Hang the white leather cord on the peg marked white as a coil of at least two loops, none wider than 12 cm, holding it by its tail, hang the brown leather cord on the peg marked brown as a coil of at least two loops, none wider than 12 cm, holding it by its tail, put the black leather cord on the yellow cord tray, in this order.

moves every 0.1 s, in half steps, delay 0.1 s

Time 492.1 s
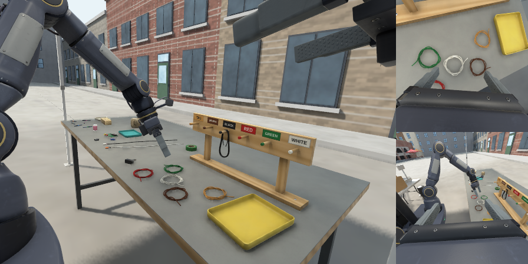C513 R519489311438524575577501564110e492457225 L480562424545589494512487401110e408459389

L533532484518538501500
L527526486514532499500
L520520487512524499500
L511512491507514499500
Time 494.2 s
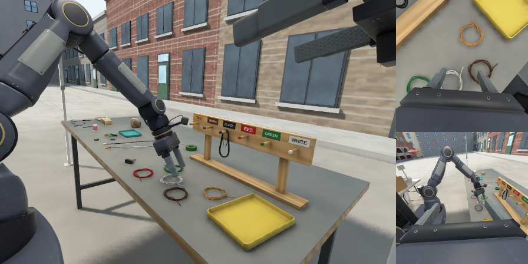C513 R519489311438524575577501564110e492457225 L491576419543590490477500403061e418468397

L514526495500508500460
L509526495500506500467
L505522496
L502520499
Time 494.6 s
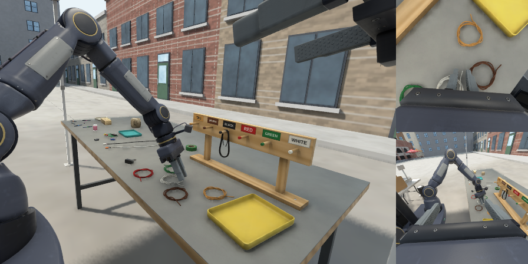C513 R519489311438524575577501564110e492457225 L494581418542590487473499404014e421472400

L500516500
L499514498
L499510498
hold
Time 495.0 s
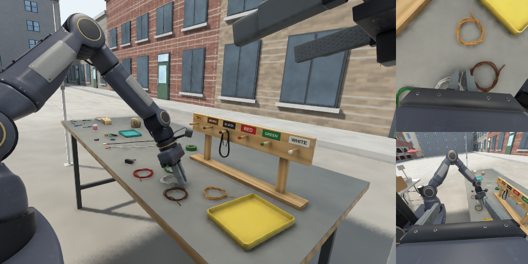C513 R519489311438524575577501564110e492457225 L494585418542590488473499404014e422474401

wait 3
L497502500
L497504500
L499506498
L499506498
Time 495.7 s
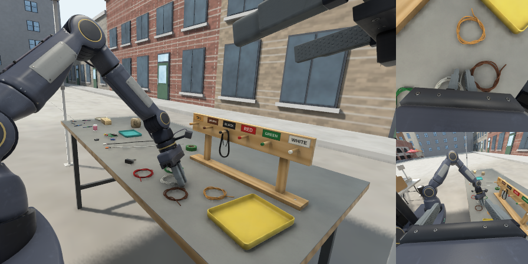C513 R519489311438524575577501564110e492457225 L494586418542590488473500404014e423474402

L499506498
L499506498
L499506498
L499498498
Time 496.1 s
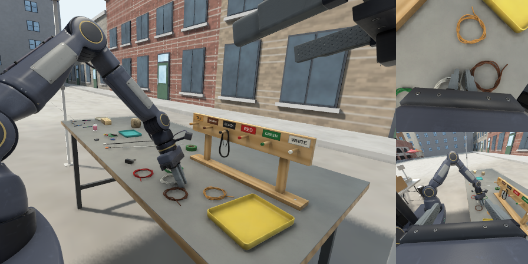C513 R519489311438524575577501564110e492457225 L494586418543590488473500404014e423475402

hold
hold
hold
hold
hold
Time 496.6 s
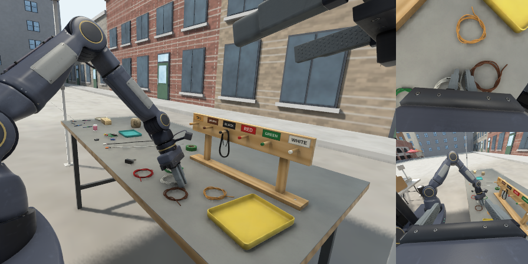C513 R519489311438524575577501564110e492457225 L494586418542590488473500404014e423475402

L499498498500500500497
hold
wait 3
L500500500502500499497
hold
